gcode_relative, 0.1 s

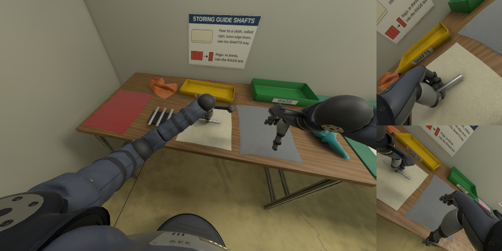R 472 -223 1002, 0 0 -100, 100 0 0, 96, tips 15 -12 123, 21 106 124, 4 106 125, -13 107 122, -28 104 102. L 629 15 866, 0 0 -100, -100 1 0, 10, tips 16 -36 123, 22 -61 125, 4 -61 124, -12 -61 121, -27 -59 109. Base. Head 12 48. Camera 127 16 1364, 65 14 -74, 21 -98 0

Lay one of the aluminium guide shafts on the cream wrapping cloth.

T2 G91 G1 X0.0 Y0.0 Z0.0 A0.0 B0.0 C0.0 S0.1
T2 M100 (thumb) -0.6 9.1 3.1
T2 M100 (index) 0.8 -7.0 2.5
T2 M100 (middle) -0.7 -3.5 1.4
